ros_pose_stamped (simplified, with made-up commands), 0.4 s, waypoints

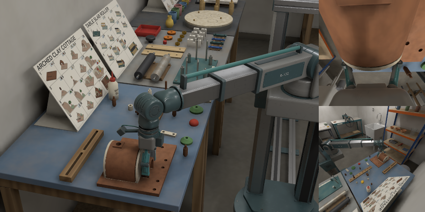R 618 -483 44, 1 -1 -100, -100 -2 -1, 71. Base. Camera 1691 -149 942, -83 -23 -51, -27 96 0
pose: {position: {x: 0.6181, y: -0.4835, z: 0.0443}, orientation: {x: 0.716, y: -0.698, z: 0.005, w: 0.002}}
gripper: {position: 0.0710}
base: {forward: 0.0000, left: 0.0000, turn_left: 0.000}

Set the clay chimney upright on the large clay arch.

pose: {position: {x: 0.6122, y: -0.4855, z: 0.1169}, orientation: {x: 0.710, y: -0.705, z: 0.006, w: 0.002}}
gripper: {position: 0.0450}
